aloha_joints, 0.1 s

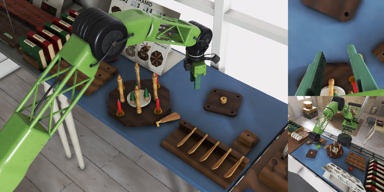R joints 11 52 71 0 57 -152, 1026 -187 873, 0 -1 -100, -62 -78 1, 40. Torso joints 557. Base. Camera -18 -807 1950, 55 48 -68, 61 -79 -6
[0.190, 0.907, 1.237, -0.007, 0.998, -2.655, 0.39, 0.557, 0.000, 0.000, 0.000]

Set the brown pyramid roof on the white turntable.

[0.220, 0.980, 1.123, -0.007, 1.039, -2.636, 0.41, 0.557, 0.000, 0.000, 0.000]
